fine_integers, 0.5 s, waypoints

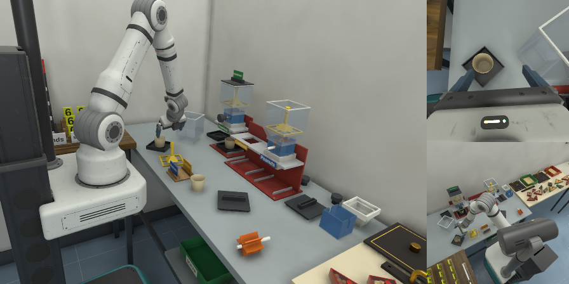R 458 321 92, 15 59 -80, 99 -2 16, 110. Base. Camera -147 -845 585, 56 74 -38, 82 -57 7
45829,32055,9175,-18858,-19450,-7867,10981,0,0,0

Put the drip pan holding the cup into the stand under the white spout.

47253,29754,8304,-11592,-20993,-5451,10981,-2,0,0
